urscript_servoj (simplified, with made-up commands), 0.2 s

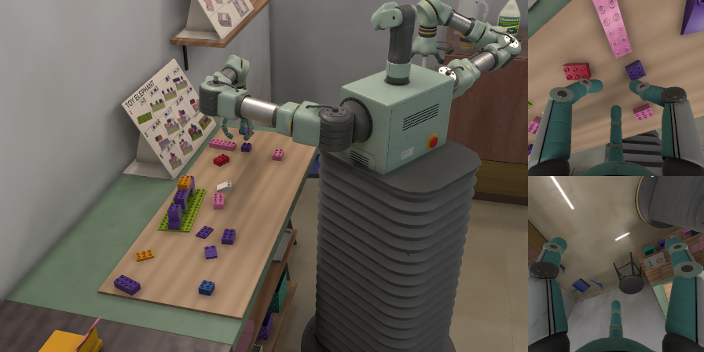R joints 121 91 -88 130 -133 154 91, 261 -430 238, 0 0 -100, 37 93 0, 142, tips 0 -82 147, 71 41 147, -71 41 147. L joints 94 28 -97 83 -119 104 -32, 565 151 94, -1 1 -100, 60 -80 -1, 45, tips 0 30 146, 27 -15 146, -27 -15 147. Torso joints 348. Base. Camera -963 1225 1056, 68 -52 -52, -62 -78 -3
right: servoj([2.1205, 1.5802, -1.5295, 2.2748, -2.3153, 2.6918, 1.5937])
right: rq_move(0)
right: set_thumb([0.000, -0.082, 0.147])
right: set_index([0.071, 0.041, 0.147])
right: set_middle([-0.071, 0.041, 0.147])
left: servoj([1.6383, 0.4832, -1.6854, 1.4400, -2.0697, 1.8158, -0.5508])
left: rq_move(174)
left: set_thumb([0.000, 0.030, 0.146])
left: set_index([0.027, -0.015, 0.146])
left: set_middle([-0.027, -0.015, 0.147])
set_torso([0.348])
set_base([0.000, 0.000, 0.0000])

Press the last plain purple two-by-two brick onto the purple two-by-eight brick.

right: servoj([2.1219, 1.5794, -1.5284, 2.2772, -2.3129, 2.6926, 1.5971])
left: servoj([1.6005, 0.4003, -1.6819, 1.3580, -2.0792, 1.7789, -0.5406])
set_base([0.000, 0.000, 0.0003])
